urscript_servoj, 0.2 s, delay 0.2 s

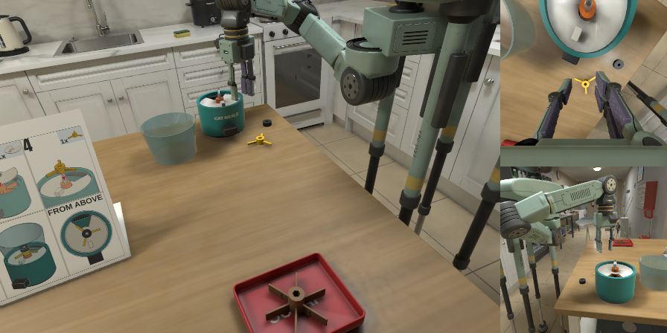R joints 70 109 -61 120 -59 104 104, 576 -30 155, 1 -1 -100, -71 -70 0, 40. Torso joints 596. Base. Camera 536 840 481, 3 -83 -56, -100 1 -7
servoj([1.2276, 1.8948, -1.0609, 2.0907, -1.0333, 1.8208, 1.8077])
rq_move(170)
set_torso([0.596])
set_base([0.000, 0.000, 0.0000])

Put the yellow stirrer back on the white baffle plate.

servoj([1.2230, 1.7990, -1.1424, 2.3323, -1.1085, 1.7068, 1.5039])
set_base([0.000, 0.000, -0.0001])
